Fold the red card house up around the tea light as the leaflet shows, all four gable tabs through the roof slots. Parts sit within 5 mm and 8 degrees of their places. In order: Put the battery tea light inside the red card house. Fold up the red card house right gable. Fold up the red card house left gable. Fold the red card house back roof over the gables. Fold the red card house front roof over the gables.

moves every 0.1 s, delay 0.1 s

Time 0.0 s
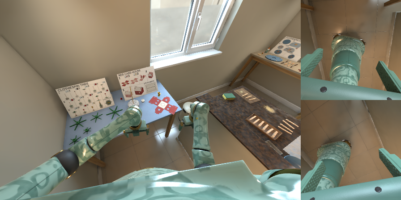C548 R567657329501600500599499514110e553610257 L482647313500600501599500515110e426598267

hold
R500499500500499500500
R501498503501497498500
R503497508502492495500
R505495514503486492500
R507492519505480488500
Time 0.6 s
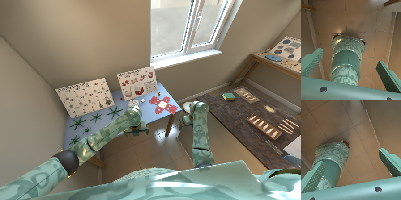C548 R567656331505600502597495522110e553610259 L482647314500600500599500515110e426598267

R508488526506474485500
R508483532506468481500
R506478538506463477500
R504472543506459472500
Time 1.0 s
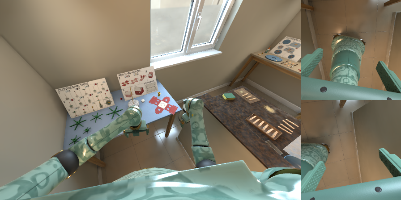C548 R571650343525595516577470557110e557609263 L482647314500600501599500515110e426598267

R499466549506455467500
R492460552505451461500
R483453554504448456500e511496513
R471449553503446449500e512495513
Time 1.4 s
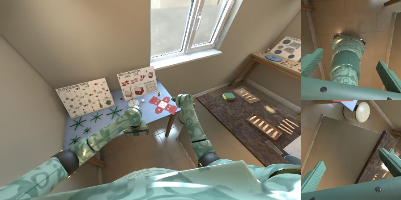C548 R569635363548574547505444583110e561608269 L482647314500600500599500515110e426598267

R457447549503445443500e515494513
R443448543504445436500
R428451534506446430500
R414453526509448427500
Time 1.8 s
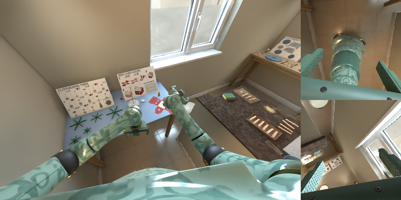C548 R550614383540530586413483547110e568604275 L482647314500600501599500515110e426598267

R406453519514451429500e514485525
R407454513518456434500e510482528
R409456506522459439500e507479531
R414461498526462442500e506476533
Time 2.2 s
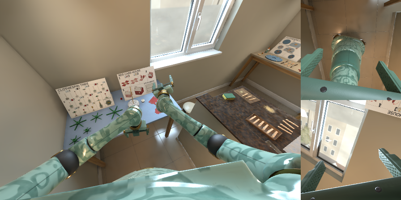C548 R512595390487494599429570495110e571597287 L482647314500600501599500515110e426598267

R421470488529464444500e506473532
R429480480533465444500e506471531
R440493474535465445500e506469529
R453505471536466447500e505468527
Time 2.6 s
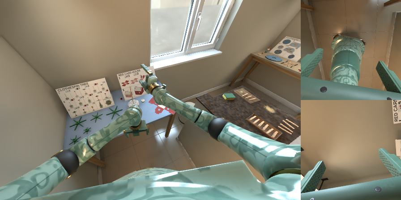C548 R480584385434489574503599517110e573586300 L482647313500600500599500515110e426598267

R468514471536467450500e505467524
R482521471537466452500e504467523
R494527473538464453500e503466521 L500499499
R505531474537463455500e501466519
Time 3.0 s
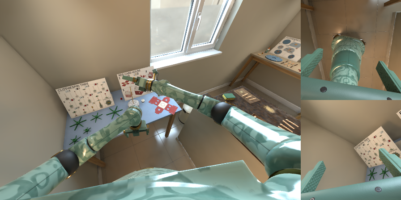C548 R469591374409518537541555573110e575573309 L482647313500600500599500515110e426598267

R516533477536461457500e499465518
R526532481534460459500e498466516
R535529486530460461500e496467514
R542524492527460464500e496467512
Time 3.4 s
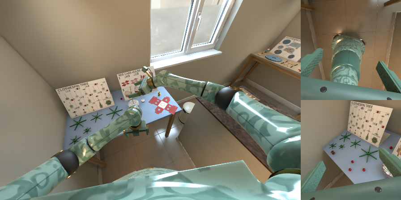C548 R476605365421561510505491599110e575559315 L482647313500600500599500515110e426598267

R548518497523461466500e496468510
R552512501518463468500e497471507
R553505505514466471500e496473506
R551500507511470474500e497475505
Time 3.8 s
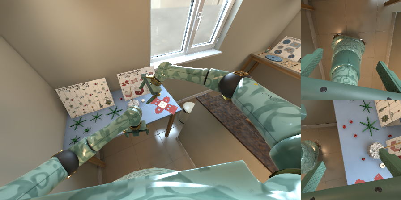C548 R496612365455589499446473580110e574548318 L482647313500600500599500515110e426598267

R547496508508474477500e497478504
R542493508506477479500e496482503
R536491507504481482500e497485502
R529491506502485486500e498488501
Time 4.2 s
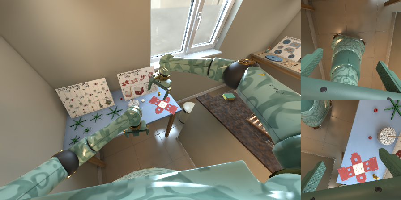C548 R515611368486599499415488552110e573540319 L481647313500600500599500515110e426598267

R523493505501489489500e499490500
R515494503501493493500
R507497501500496496500
R502498500
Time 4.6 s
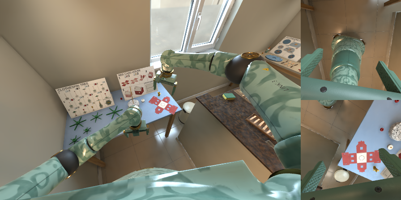C548 R524608370499600500408499539110e573537319 L482647313500600500599500515110e426598267

hold
hold
hold
hold
B501500500
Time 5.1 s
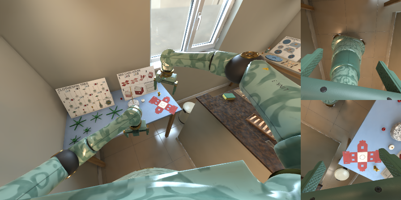C548 R524608370500600500408500538110e573537319 L481647313500600500599500515110e426598267

B503500499
R500500500 L500500500 B506499498
B508499498
B510499498
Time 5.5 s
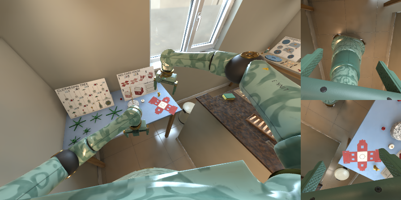C548 R524608370500600500408500538110e573537320 L482647314500600501599500515110e426598267

B511498497
B513498496
B515498496
B517498495
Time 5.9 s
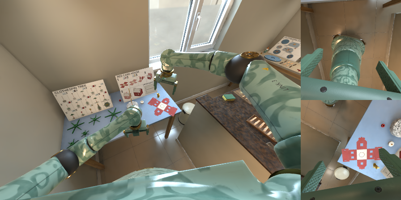C548 R524608370500600500408500538110e573537320 L481647314500600501599500515110e426598267

B519497495
B521497494
B522497494
B523497494
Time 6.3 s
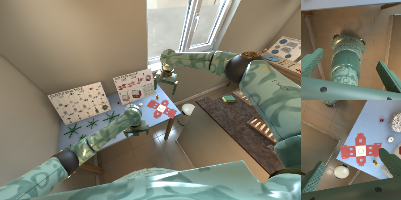C548 R524608370500600500408500538110e573537319 L482647313500600500599500515110e426598267

B525497493
B526497493
B527497493
B528496492
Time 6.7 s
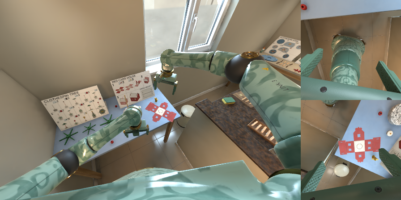C548 R524608370500600500408500538110e573537319 L482647313500600500599500515110e426598267

B528496492
B529496492
B529496492
B530496492
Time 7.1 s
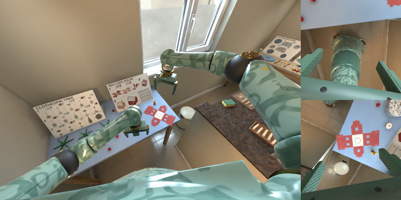C548 R524608370500600500408500538110e573537320 L482647313500600500599500515110e426598267

B530496492
B531496492
B530496492
B530496491
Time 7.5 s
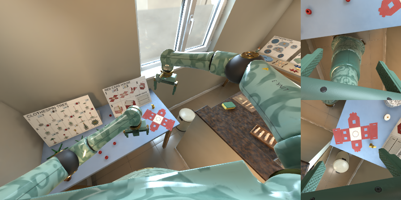C548 R524608370500600500408500538110e573537319 L482647313500600500599500515110e426598267

B529496491
B529496492
B528496493
B527496493
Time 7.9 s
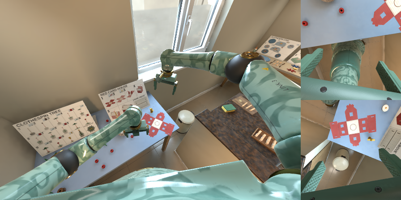C548 R524608370500600500408500538110e573537319 L482647313500600500599500515110e426598267

B526497493
B526497493
B524497493
B523497494
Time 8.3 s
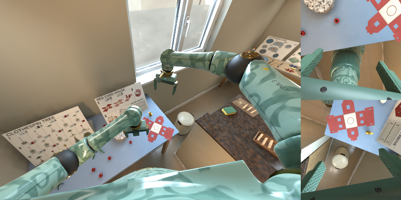C548 R524608370500600500408500538110e573537319 L482647313500600500599500515110e426598267

B522497494
B520497494
B518497495
B517498496
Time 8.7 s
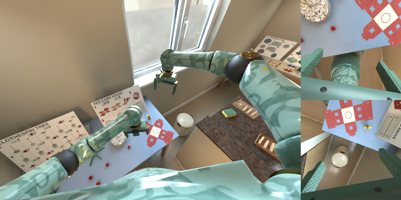C548 R524608370500600500408500538110e573537319 L482647313500600500599500515110e426598266

B515498496
B513498496
B511499497
B509499498
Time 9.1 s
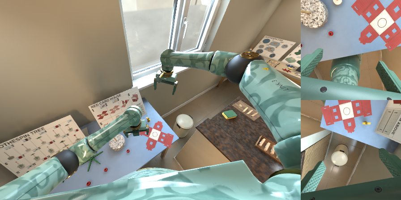C548 R524608370500600500408500538110e573537319 L481647313500600500599500515110e426598266

B507499498
B505499498
hold
hold
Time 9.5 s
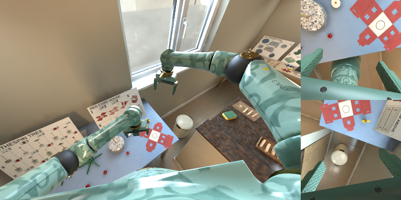C548 R524608370500600500408500538110e573537319 L482647313500600500599500515110e426598266

hold
R500511498500500500460 L491495507504498501460
R500524498500500500460 L481491516508496502460
R500536498500500500460 L472487524512493503473
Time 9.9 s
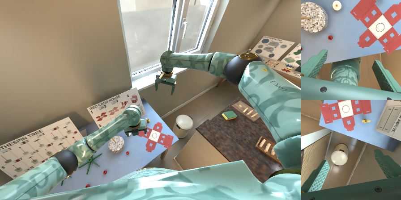C548 R524613370500600499408500539070e572540320 L478645317498600506598501517070e424598267

R500541498501500500460 L468485529514492504500
R501541497501501500467 L465484530514492504500
R501536497 L466483529514492504500
R501529498 L468484527514493504500
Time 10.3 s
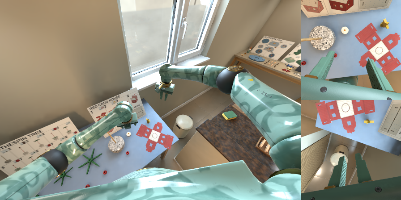C548 R524629369500600500408500539020e569550318 L464639329491597525596501529066e416595266

R500523498 L472486524513493503500
R500513499 L476488520510494503500
L482490515508496502500
L490494508505498501500
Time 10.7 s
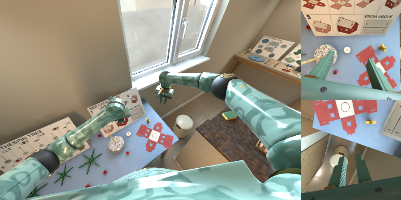C548 R524635369500600500408500539020e568554317 L454634337485591538593500537066e411593266

L497498502502499501500
L500500500
hold
hold
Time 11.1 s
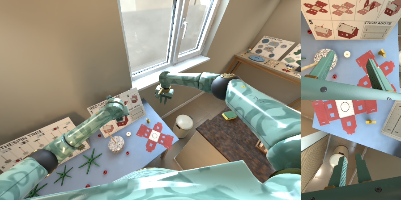C548 R524635369500600500408500539020e568554317 L453633338484591539593500538066e411593266

R500502499 L500502499
R500507499e501511499 L500507499e504512496
R500512499e502521498 L500512499e507521494
R500518499e503528498 L500517499e508527494
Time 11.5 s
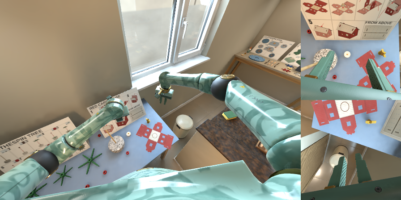C548 R524636369500600500408500539020e568556317 L453634338484591539593500538066e412595265

R500520500e502530498 L501521500e507528495
R500526500e501533497 L500526500e508530494
R500527500e499533497 L500527500e508530493
R500525499e500529498 L501524499e507527495
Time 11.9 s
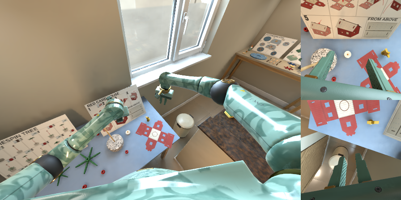C548 R524637368500600500408500539020e569560315 L453635338484591539593500537066e415598262

R500520500e502525499 L500520499e505525497
R500519500e502524500 L500519500e504525497
R500521500e502525500 L500520500e505526497
R500522499e501526500 L500522500e506527497
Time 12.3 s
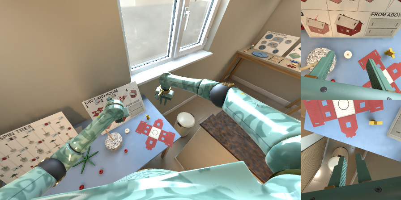C548 R524637368500600500408500539020e569562315 L453635337484591539593500537066e418599260

R500521499e502526500 L500522499e505527497
R500521500e502526500 L500521500e505526497
R500523499e501526500 L500522500e506526497
R500522499e501525500 L500521500e506526497
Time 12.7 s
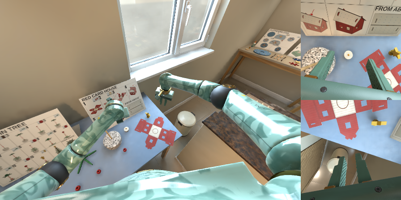C548 R525638367500600500408500539020e570564314 L453635336484591539593500537066e420601258

R500519500e502524501 L500520499e506525497
R500520500e502524501 L500520499e506526497
R500521499e502525501 L500521499e506526497
R500522499e502526501 L501522500e507526497
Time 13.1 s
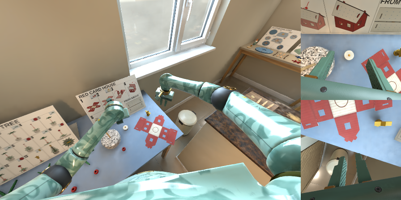C548 R525637365500600500408500539020e571565313 L454635335484591539593500538066e423603255

R500521500e502525501 L500521500e508526497
R500521500e502525501 L500521500500500500500e508527496
R500520499e502526501 L500520499e509527496
R500521499e502526501 L500521499e510527496
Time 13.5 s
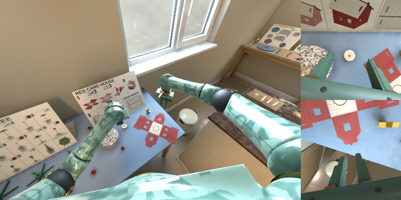C548 R525637364500600500408500539020e572566311 L454635333484591539593500537066e426605252

R500521500e502525501 L500521500e511527496
R500519500e503525502 L501519500e514527495
R500516500e504524502 L500516500e516527495
R500512499e505521502 L500512500e518525495
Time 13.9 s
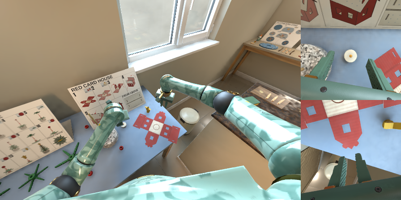C548 R525637362500600500408500539020e574568310 L454634331484591539593500537066e432608248

R500506500e503514501 L500507499e518516495
L500502499e514507495
Le506501497
hold
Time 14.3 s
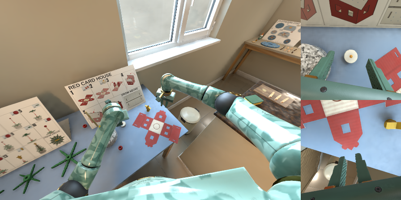C548 R525635361500600500408500539020e575568310 L454633331484591539593500537066e438609246

R500501499
hold
L500504500
L500516502
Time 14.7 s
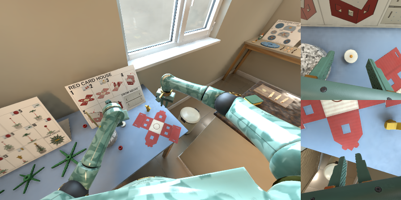C548 R525635361500600500408500539020e575568309 L454633331484591539593500537066e437609246

L501527503
L501531503
L501528503
L501522502
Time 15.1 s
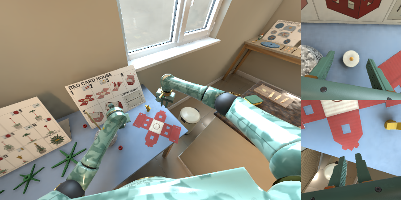C548 R526635361500600500408500539020e575568309 L455645332484591539593500538066e434609246

L501514502
L500507501
hold
hold
